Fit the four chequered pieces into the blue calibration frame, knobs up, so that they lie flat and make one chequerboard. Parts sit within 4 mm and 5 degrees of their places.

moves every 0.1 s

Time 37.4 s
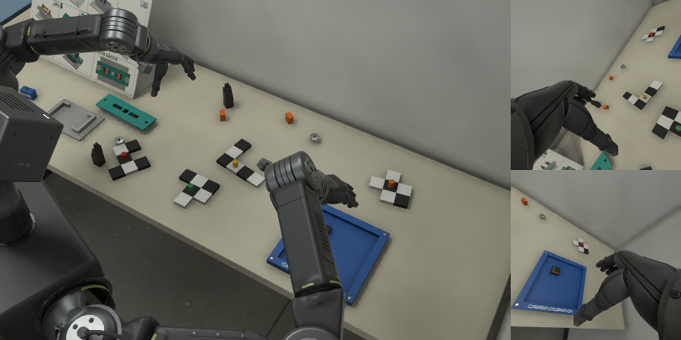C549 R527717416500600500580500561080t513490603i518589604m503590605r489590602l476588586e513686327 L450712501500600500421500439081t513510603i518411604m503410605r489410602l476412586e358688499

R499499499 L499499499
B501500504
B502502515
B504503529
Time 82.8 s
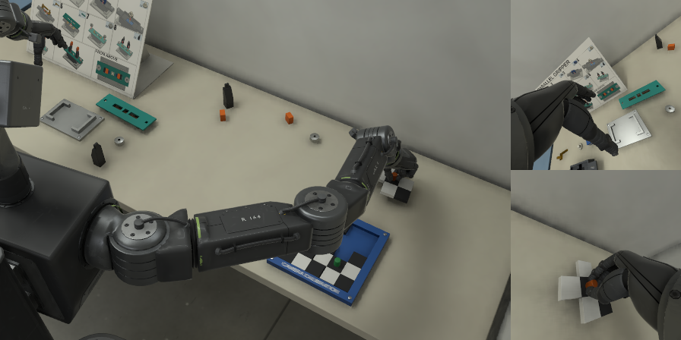C549 R579764477500600500588500547005t513530604i520550605m505547605r492534552l483533547e522704400 L375712526500600500463500407081t513510603i518411604m503410605r489410602l476412586e298688477

Rr500500498l500500498
Rr500500498
R499498499i498492497r500500498l500501498
hold
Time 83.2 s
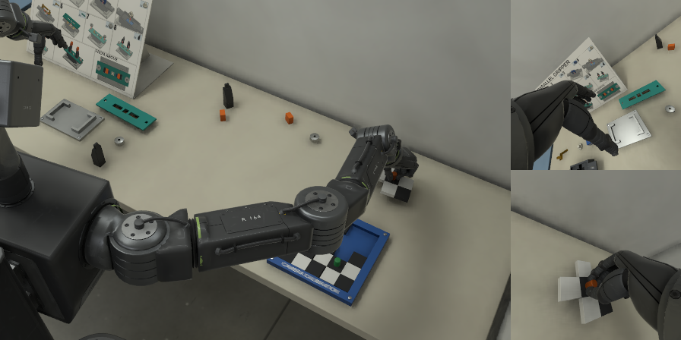C549 R579763477500600500588500547005t513530604i520549605m505547605r492533550l482533545e522704400 L376712526500600500463500407081t513510603i518411604m503410605r489410602l476412586e298688477

hold
R499498499r500501498l500501499
hold
hold
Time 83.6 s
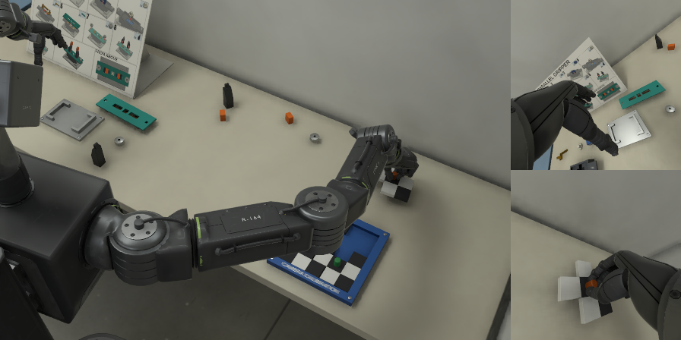C549 R579763477500600500588500547005t513530604i520549605m505547605r492534548l482535543e522704400 L376712526500600500463500407081t513510603i518411604m503410605r489410602l476412586e298688477

R498494499500499499500
R497490497500498499500
R493482491500492499500m500494497r500501499
R489477484501486500500
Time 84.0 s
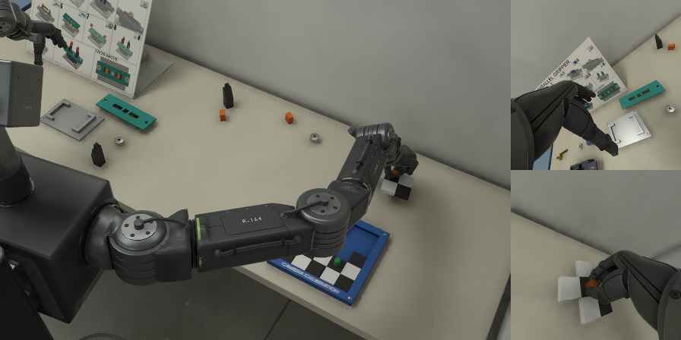C549 R578760476501600500586499551005t513530604i520549605m505547605r492535547l482535543e523703398 L376712526500600500463500407081t513510603i518411604m503410605r489410602l476412586e298688477

R484479475501478500500
R479486469501472499500
R476492465502468499500
R474497463501466499500
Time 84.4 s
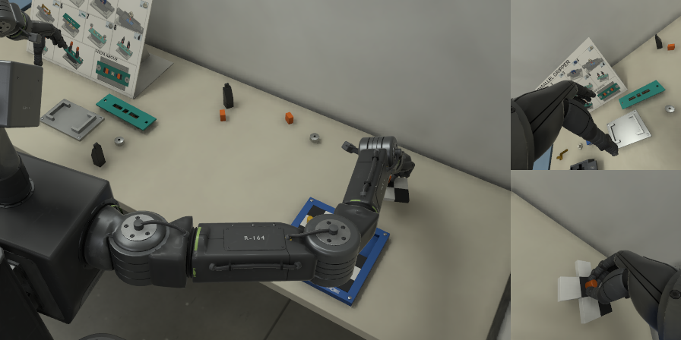C549 R572756466502600502567498574005t513530604i520549605m506547605r492535547l482535543e525701382 L375712526500600500463500407081t513510603i518411604m503410605r489410602l476412586e298688477

R474498462501465499500
R474499463501465499500
R474498463501465499500
R474499463501465499500
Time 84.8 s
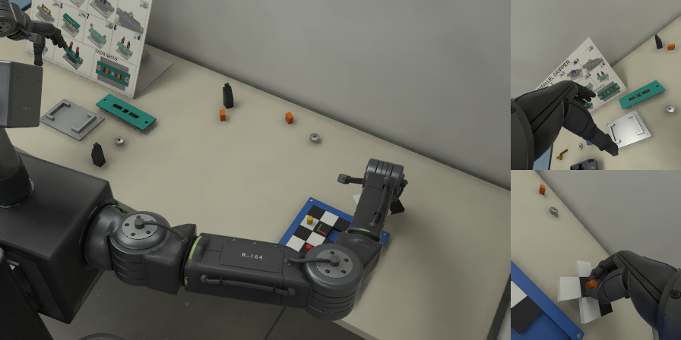C549 R564755455503600503535496594005t513530604i520549605m506547605r492535547l482535543e524700367 L376712526500600500463500407081t513510603i518411604m503410605r489410602l476412586e298688477

R474499462501465498500
R474499463501465498500
R474499463501465498500
R474499464501465498500
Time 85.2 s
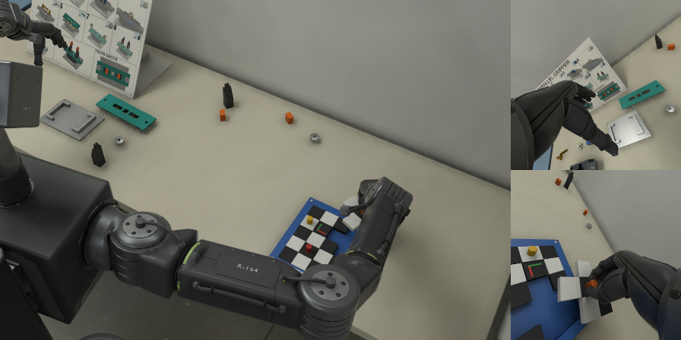C549 R556755443504600505497495600005t513530604i520549605m506547605r492535547l482535543e521698356 L376712526500600500463500407081t513510603i518411604m503410605r489410602l476412586e298688477

R477501467501468498500
R480505471501472499500
R486514479500481499500
R491523487500488500500t500514495r499501500
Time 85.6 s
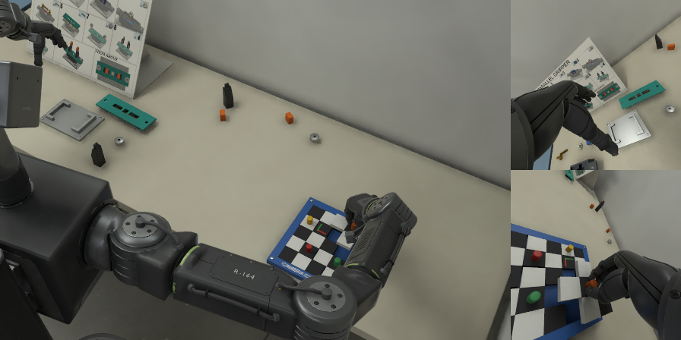C549 R550758435504600507469494595005t513530604i520549605m506547605r492535547l482535543e519697351 L375712526500600500463500407081t513510603i518411604m503410605r489410602l476412586e299688477

R495524494
R498519497
R499510499
R499504499
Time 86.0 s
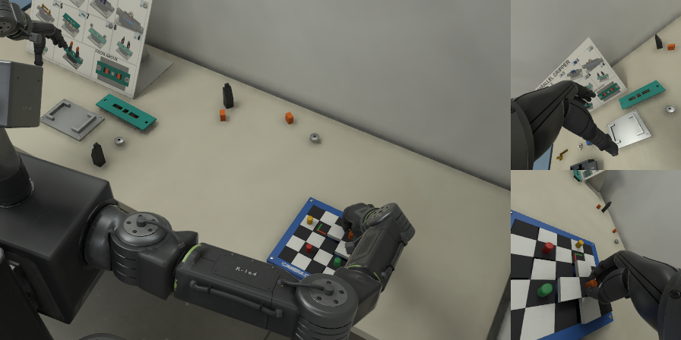C549 R549764434504600507466494594005t513530604i520549605m506547605r491536547l482535543e519697352 L376712526500600500463500407081t513510603i518411604m503410605r489410602l476412586e299688477

hold
hold
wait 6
R499501500500502499500
R499502501500503498500
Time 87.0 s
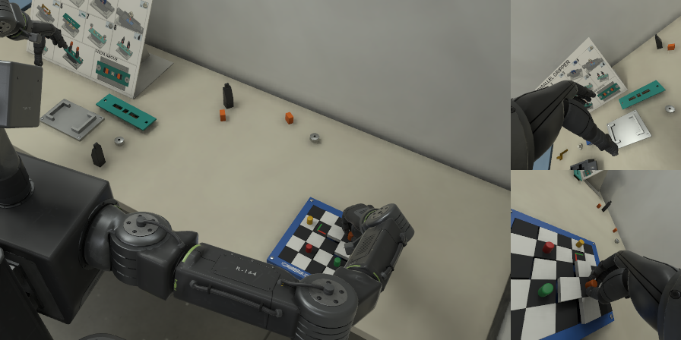C549 R549765434504600507467495594005t513530604i520549605m506547605r491536547l482535543e519697352 L376712526500600500463500407081t513510603i518411604m503410605r489410602l476412586e298688477

R499503501
R499503500
R499504499
R499504499
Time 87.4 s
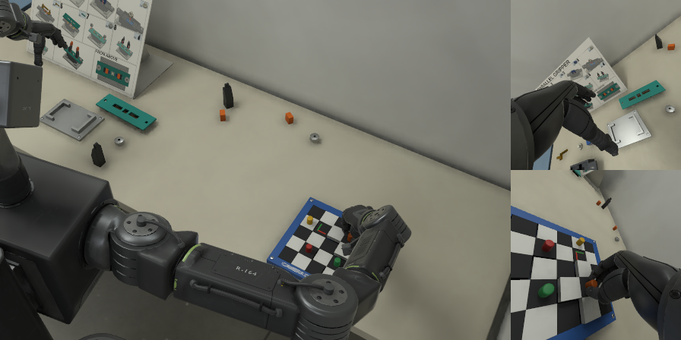C549 R549766434505600507468495595005t513530604i520549605m506547605r491536547l482535543e519697352 L376712526500600500463500407081t513510603i518411604m503410605r489410602l476412586e299688477

R499504500
R499503500
R499502500
hold
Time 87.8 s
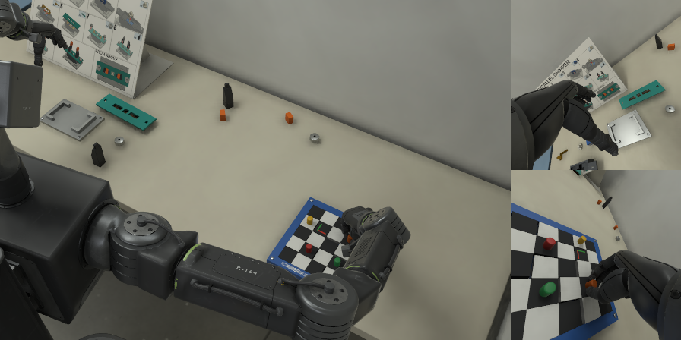C549 R549768435505600507468495595005t513530604i520549605m506547605r491536547l482535543e519698352 L376712526500600500463500407081t513510603i518411604m503410605r489410602l476412586e299688477

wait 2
R499500499
R499501499
R499502499
R499503499500501500500t500511496i499493497m499496498
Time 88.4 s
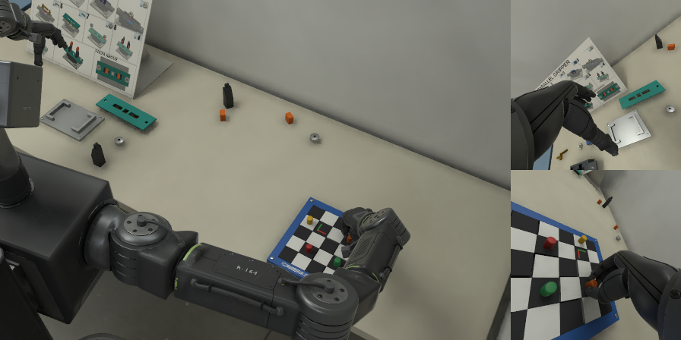C549 R549768434505600507468495595005t513530604i520549605m506547605r491536547l482535543e519698353 L376712526500600500463500407081t513510603i518411604m503410605r489410602l476412586e298688477

Rt500504499i500498499m500499499
R499502500t500499500i500501500m500501500
Rt500499500i500501500
R499500500t500498500i499502500m500502500
R499496499t500498500i500503500m500503500
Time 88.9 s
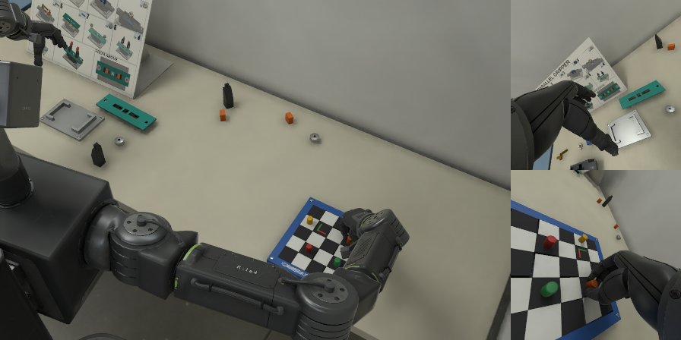C549 R549769435505600507469495595009t512528604i520551605m505548605r491536547l482535543e520698353 L375712526500600500463500407081t513510603i518411604m503410605r489410602l476412586e299688477

R497490499t500498500
R491478500499500501500t500492500i500507500m500509500r500499502l500499502
R481467502498500502500t500487500i500512500m500514500r501497503l500499503
R469458504496500503500t500486500i500513500m500515500r500499505
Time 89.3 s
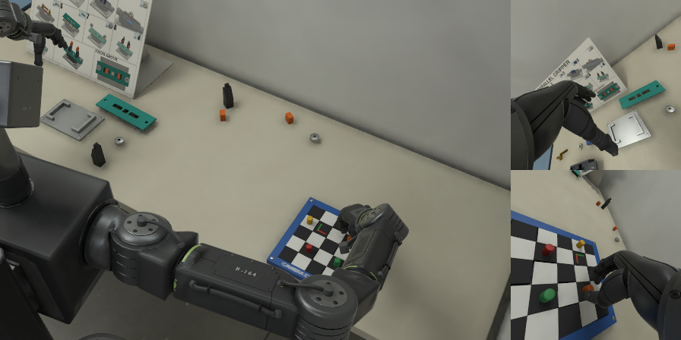C549 R547764435504600506469496595024t512521604i520558605m505557605r491535549l481534545e519697351 L376712526500600500463500407081t513510603i518411604m503410605r489410602l476412586e299688477

R460454506495500504500l501498503
R464454505495500504500r500500502l501499503
R473456504r500500502
R486464501
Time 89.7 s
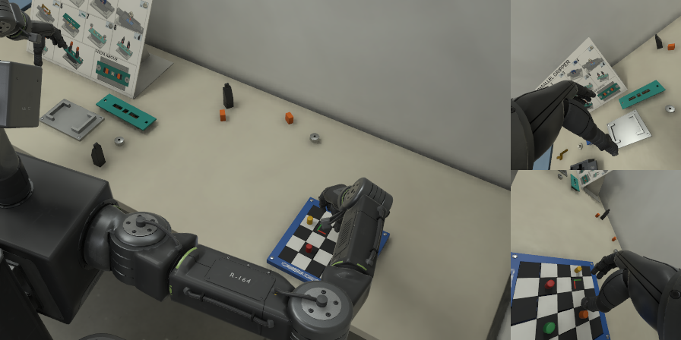C549 R536750437501600501469499595043t512511604i520567605m505567605r492534553l482533548e517695347 L375712526500600500463500407081t513510603i518411604m503410605r489410602l476412586e299688477

R493475500r500500502l500500501
R497486499l500500501
Rr500500502l500500501
R499497500
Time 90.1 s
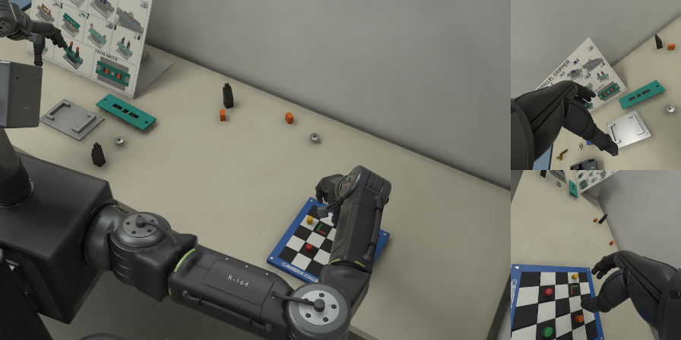C549 R534743437500600501469500595044t512511604i520567605m505567605r492534555l482533550e517694346 L376712526500600500463500407081t513510603i518411604m503410605r489410602l476412586e299688477

hold
hold
hold
hold
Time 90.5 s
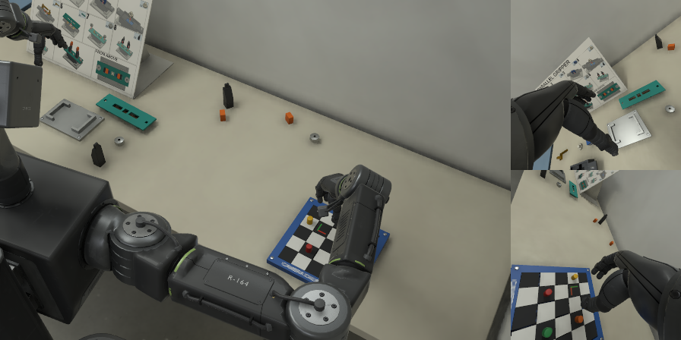C549 R534743437500600501469499595044t512511604i520567605m505567605r491534555l482533550e517694347 L376712526500600500463500407081t513510603i518411604m503410605r489410602l476412586e299688477

hold
hold
hold
hold
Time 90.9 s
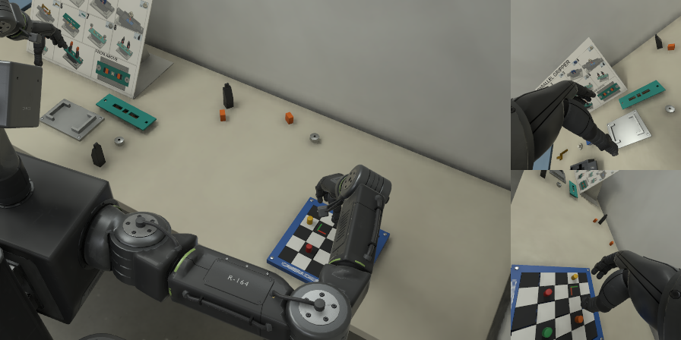C549 R534743437500600501469499595044t512511604i520567605m505567605r491534555l482533550e517694347 L375712526500600500463500407081t513510603i518411604m503410605r489410602l476412586e299688477

done
